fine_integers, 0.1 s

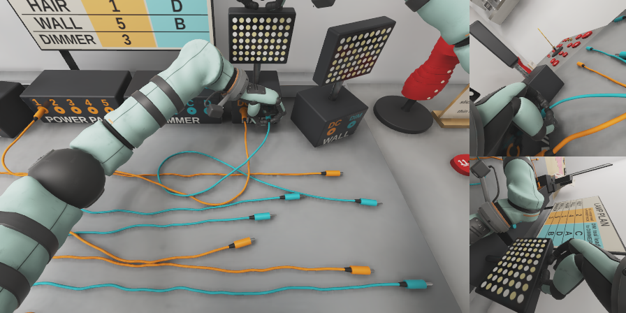R 716 -54 1038, 56 -14 -82, 27 96 1, 4, tips 13 28 88, 15 52 89, 5 36 60. L 623 -84 834, -4 -27 -96, -12 96 -26, 0, tips 16 -32 89, 16 -44 89, 6 -37 56. Base. Head 0 34. Camera 242 -1 1203, 61 0 -79, 0 -100 0
71623,-5357,103843,3467,25080,-937,362,1317,2780,8834,1528,5169,8863,543,3634,6004,62279,-8391,83428,1755,-30498,4112,0,1562,-3170,8859,1621,-4362,8921,564,-3700,5591,0,0,0,-18,5922

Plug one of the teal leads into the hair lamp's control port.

71850,-5369,102884,3408,25103,-1036,733,1417,2505,9016,1468,5290,9059,536,3648,6049,62685,-8284,83409,1783,-30454,4102,0,1824,-5062,7694,1981,-2761,7753,561,-3695,5472,1,0,0,-47,5895
